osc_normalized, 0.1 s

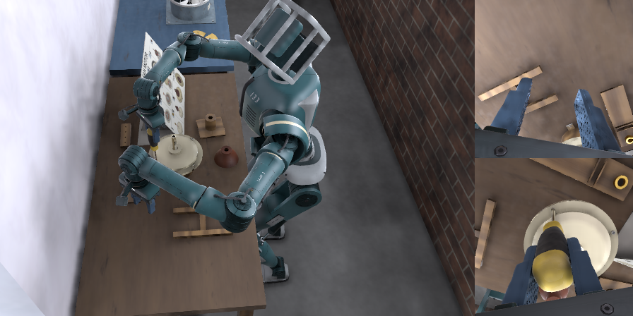R 463 95 260, 0 1 -100, 63 -78 -1, 29. L 455 391 281, 0 -1 -100, 81 -58 1, 46. Base. Camera 221 1126 1371, -3 -64 -76, -100 1 3

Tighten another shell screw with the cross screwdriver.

[0.000, 0.000, 0.000, 0.001, 0.000, -0.343, 1.00, 0.000, 0.000, 0.000, 0.000, 0.000, 0.000, 0.17, 0.000, 0.000, 0.000]
